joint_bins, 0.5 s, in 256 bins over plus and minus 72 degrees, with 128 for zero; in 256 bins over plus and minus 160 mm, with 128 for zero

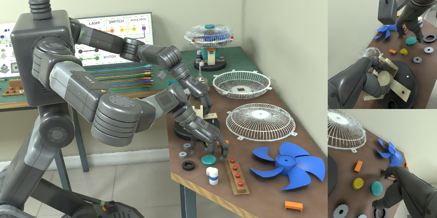R joints 70 68 -93 119 -147 76 -83, 433 -341 35, 0 0 -100, 84 -55 0, 79, tips 15 0 125, 24 94 125, 6 94 125, -10 40 66, -21 39 60. L joints 64 5 -75 88 41 -69 36, 468 -136 74, 0 0 -100, -74 68 0, 40, tips 16 -18 124, 25 -74 125, 7 -73 125, -10 -42 56, -22 -42 51. Torso joints 312. Camera 110 -1194 688, 19 86 -47, 96 -26 -7

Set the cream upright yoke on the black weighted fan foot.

128 128 128 128 128 128 128 209 128 128 128 128 128 128 128 128 128 128 128 128 128 128 128 127 128 128 126 130 131 124 67 128 128 128 128 128 128 128 128 128 128 128 128 128 128 128 128
